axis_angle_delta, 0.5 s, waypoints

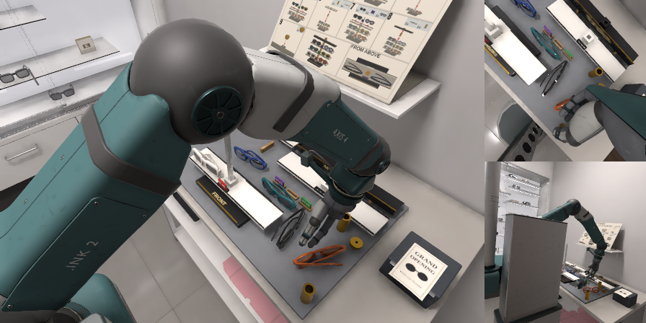R -24 -455 150, 0 76 -65, 7 -65 -76, 21, tips 15 29 124, 21 65 125, 4 65 125. Base. Camera -180 -161 712, 55 -44 -71, -65 -76 -3

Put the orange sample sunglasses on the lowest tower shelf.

position: 0.0 -1.8 -3.7; rotation: -0.12 -0.15 0.98 46.3; gripper: 2.1; thumb: 0.0 0.0 0.0; index: 0.0 0.0 0.0; middle: 0.0 -0.1 0.0
base: 0.0 0.0 0.0
